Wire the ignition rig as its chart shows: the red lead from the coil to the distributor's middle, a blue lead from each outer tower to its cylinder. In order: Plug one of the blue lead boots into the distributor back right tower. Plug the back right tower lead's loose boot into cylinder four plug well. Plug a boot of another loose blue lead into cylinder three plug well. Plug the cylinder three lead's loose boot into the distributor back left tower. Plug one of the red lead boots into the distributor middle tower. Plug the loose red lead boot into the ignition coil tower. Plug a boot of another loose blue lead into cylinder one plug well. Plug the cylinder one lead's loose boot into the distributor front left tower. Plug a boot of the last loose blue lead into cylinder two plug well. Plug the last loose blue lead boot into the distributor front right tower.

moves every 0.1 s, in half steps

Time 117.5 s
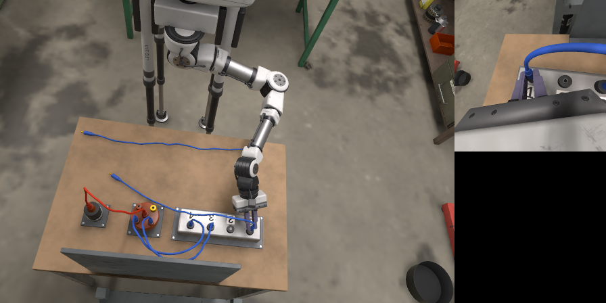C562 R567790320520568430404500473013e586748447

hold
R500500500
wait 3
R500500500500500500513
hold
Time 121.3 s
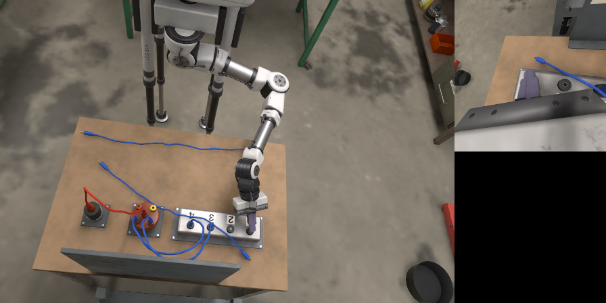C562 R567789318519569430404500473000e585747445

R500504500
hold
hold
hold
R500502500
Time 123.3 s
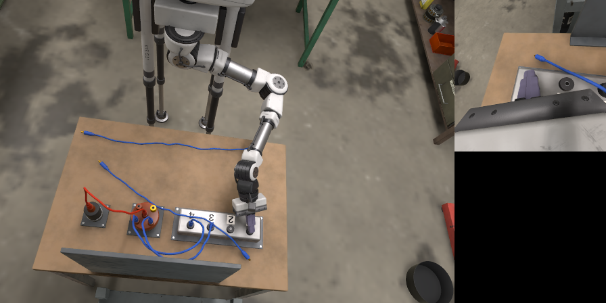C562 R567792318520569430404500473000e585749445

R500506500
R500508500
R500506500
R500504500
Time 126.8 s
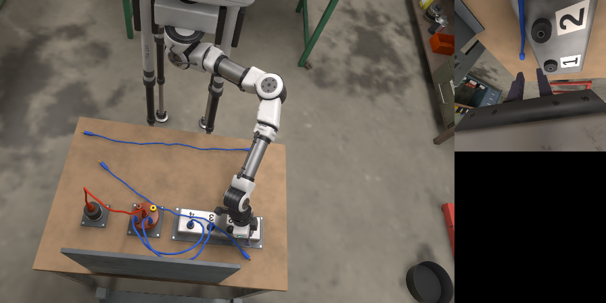C562 R564793309533588467529523593026e569709412

R496516472532554483500e471510459
R499514478526546486500e477510469
R499512482521538489500
R501514488515526494500
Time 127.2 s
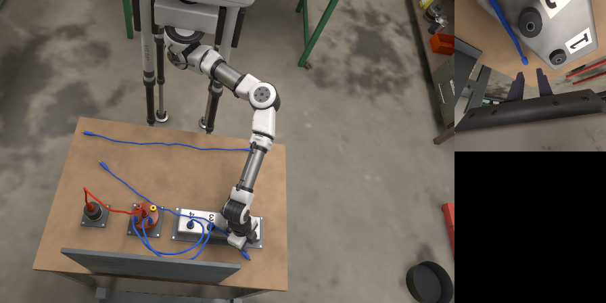C562 R563796304532591474559503581026e565713405

R501516490508516498500
R502510495504506498500
hold
hold
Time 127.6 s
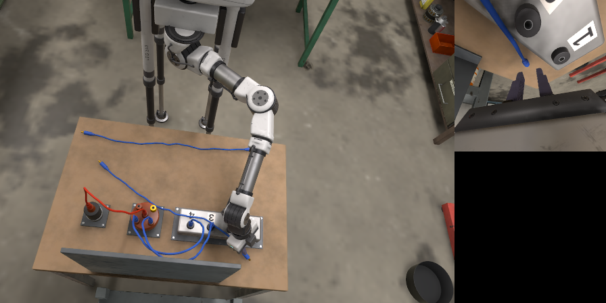C562 R564798303532591475562500578026e564715403

hold
R504504491
R508512482500502500500
R508530477500504500500
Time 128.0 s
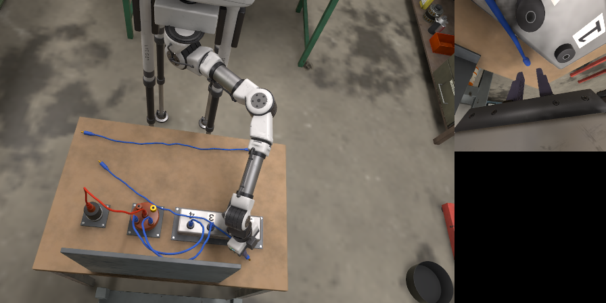C562 R565800301532591474563500577026e563717402

R508546482
R504548491498502501500
R500538496498502501500e496518493
R502526499
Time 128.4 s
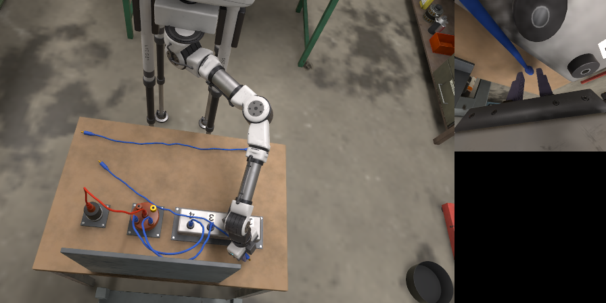C562 R565809299531591473564501577026e562723399

R500516500
hold
R500502500
R500500500500500500474
hold
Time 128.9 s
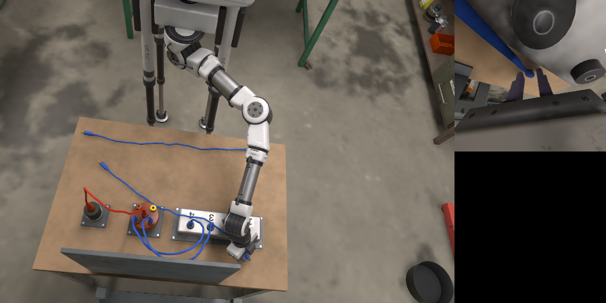C562 R565810299531591473564501577026e561724399

hold
hold
hold
hold
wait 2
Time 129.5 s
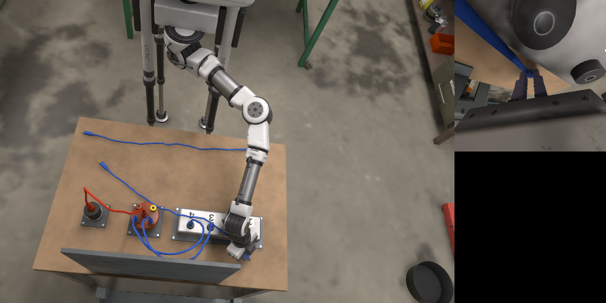C562 R565810299531591473564501577014e561724399

R500486500500498500500
R499472503496492502500
R500462504487478509500
R502460504478460514500
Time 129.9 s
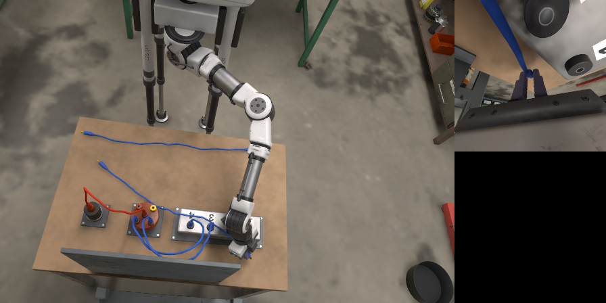C562 R566804300530591471555508583014e563721401

R500456504472448520500e517472523
R501456506469444523500e519470526
R501452506470442528500e521474530
R500454509471440530500
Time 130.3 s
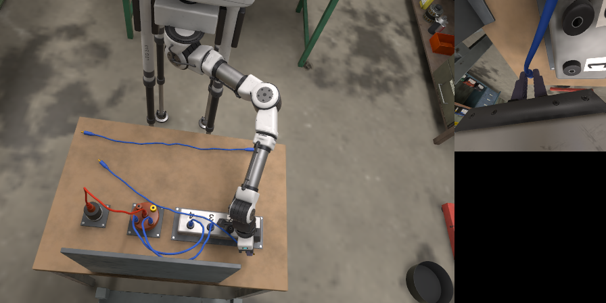C562 R566794301527589464512534593014e567715407

R499456512471440530500
R500456513472442531500
R501458518472444533500e525484541
R502462524473444535500e525482546
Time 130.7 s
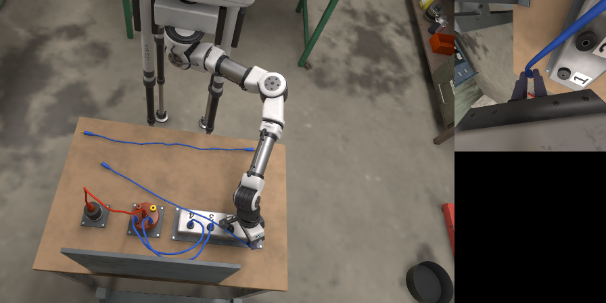C562 R566785304524587456463550579014e572712415

R501468531474444539500e528488551
R502474538475444541500
R504478541477444542500
R502482542480446543500
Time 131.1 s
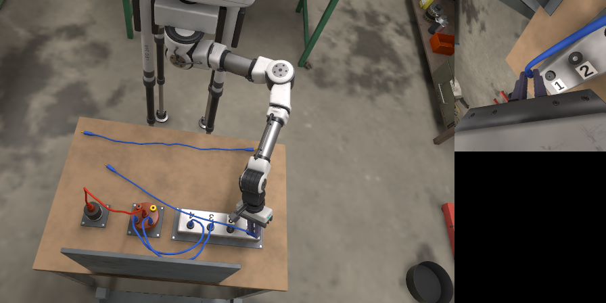C562 R566779313517585449422543545014e579711427

R502490542481448544500e526508561
R501498540481448544500
R503512526484450545500
R503526510486454542500
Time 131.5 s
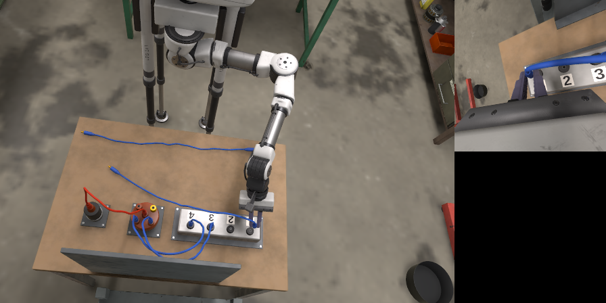C562 R567780320510582444402516507014e584715439

R501534497491464534500
R499532494494474526500
R499526494496486514500e503522501
R501522497e500510496
